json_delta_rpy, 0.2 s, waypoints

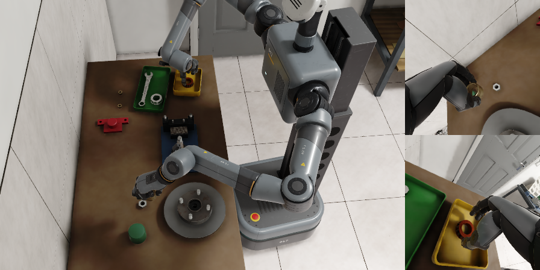R 376 -354 47, -1 0 -100, -53 -85 0, 59, tips 17 8 123, 27 85 125, 6 83 124, -13 42 59. L 635 257 160, -1 0 -100, -99 15 1, 32, tips 17 -23 123, 26 -71 124, 6 -71 125, -14 -43 56. Base. Camera 638 984 1426, -15 -58 -80, -97 23 1

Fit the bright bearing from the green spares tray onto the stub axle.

{"right": {"position": {"x": 21.8, "y": 9.7, "z": 27.9}, "grip": 0.71, "thumb": {"thumb_x": 0.0, "thumb_y": -3.0, "thumb_z": 0.0}, "index": {"index_x": 0.0, "index_y": 4.0, "index_z": 0.0}, "middle": {"middle_x": 0.0, "middle_y": 5.9, "middle_z": -0.4}, "ring": {"ring_x": 0.0, "ring_y": -1.0, "ring_z": 6.0}}, "left": {"position": {"x": -0.4, "y": 0.2, "z": 0.5}, "grip": 0.17, "thumb": {"thumb_x": 3.0, "thumb_y": -29.3, "thumb_z": -10.0}, "index": {"index_x": -1.0, "index_y": 16.0, "index_z": -4.1}, "middle": {"middle_x": 0.0, "middle_y": 14.0, "middle_z": -4.6}, "ring": {"ring_x": 0.2, "ring_y": 0.4, "ring_z": 0.0}}}
